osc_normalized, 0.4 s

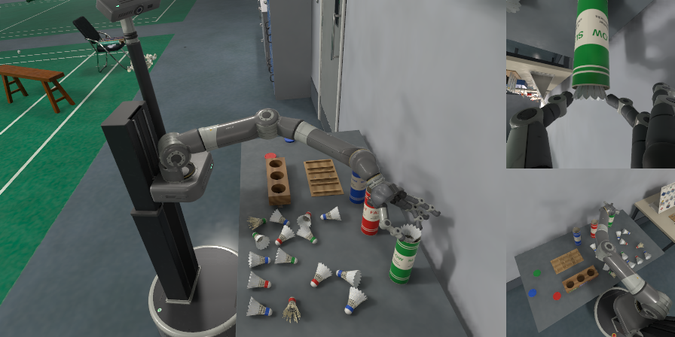R 919 -229 252, 52 -66 -55, 79 61 2, 58, tips 0 -43 176, 30 111 168, 0 38 178, -30 106 170. Base. Camera 580 -1069 1133, -16 79 -59, 99 12 -9

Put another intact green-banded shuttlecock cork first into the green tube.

[-0.002, 0.000, -0.009, 0.000, 0.000, 0.000, 0.42, 0.000, -0.018, 0.004, 0.000, 0.000, 0.000, 0.000, 0.029, 0.008, 0.000, 0.000, 0.000, 0.000, 0.000, 0.000]
